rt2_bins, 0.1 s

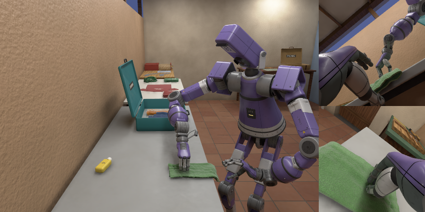R 485 -132 20, 4 4 -100, 72 69 6, 5, tips 15 38 124, 21 58 125, 4 58 125, -13 57 122. L 336 26 10, 66 -69 -32, -22 23 -95, 79, tips 15 0 125, 21 -93 126, 4 -93 126, -13 -95 122. Base. Camera 1333 543 683, -67 -69 -28, -71 70 -2

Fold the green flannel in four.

0 126 126 129 128 128 128 255 128 126 129 128 128 128 128 128 128 128 128 128 128 128 128 128 128 128 46 128 128 128 128 128 128 128 128 128 128 128 128 128 128 128
